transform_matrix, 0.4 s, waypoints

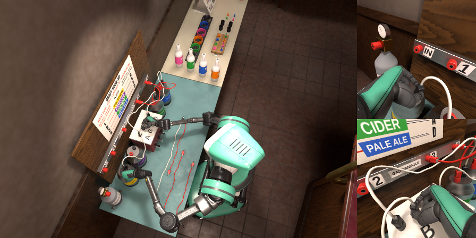R 652 -129 248, 58 48 -66, 64 -77 0, 4, tips 15 34 124, 16 63 125, 7 45 62, -10 43 56, -22 42 50. L 656 197 256, 57 -48 -67, -64 -77 0, 6, tips 18 -31 124, 16 -59 125, 7 -45 62, -10 -43 56, -22 -42 51. Base. Camera 108 473 1857, 18 -41 -89, -95 -32 -4
right matrix: 0.504 0.643 0.577 0.652 0.428 -0.766 0.481 -0.129 0.751 0.005 -0.661 0.248; gripper: 0.004; thumb: 0.015 0.034 0.124; index: 0.016 0.063 0.125; middle: 0.007 0.045 0.062; ring: -0.010 0.043 0.056; little: -0.022 0.042 0.050
left matrix: 0.515 -0.642 0.568 0.656 -0.429 -0.767 -0.478 0.197 0.742 0.002 -0.670 0.256; gripper: 0.006; thumb: 0.018 -0.031 0.124; index: 0.016 -0.059 0.125; middle: 0.007 -0.045 0.062; ring: -0.010 -0.043 0.056; little: -0.022 -0.042 0.051
base: 0.000 0.000 0.000

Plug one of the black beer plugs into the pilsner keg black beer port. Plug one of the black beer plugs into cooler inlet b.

right matrix: 0.507 0.644 0.573 0.655 0.427 -0.765 0.482 -0.128 0.749 0.000 -0.662 0.229; gripper: 0.000; thumb: 0.020 0.068 0.107; index: 0.022 0.027 0.107; little: -0.021 0.042 0.050
left matrix: 0.526 -0.641 0.559 0.657 -0.429 -0.767 -0.476 0.198 0.734 0.011 -0.679 0.236; gripper: 0.000; thumb: 0.022 -0.066 0.107; index: 0.022 -0.025 0.107; middle: 0.007 -0.045 0.063; ring: -0.010 -0.043 0.055; little: -0.021 -0.041 0.052
base: 0.000 0.000 -0.001
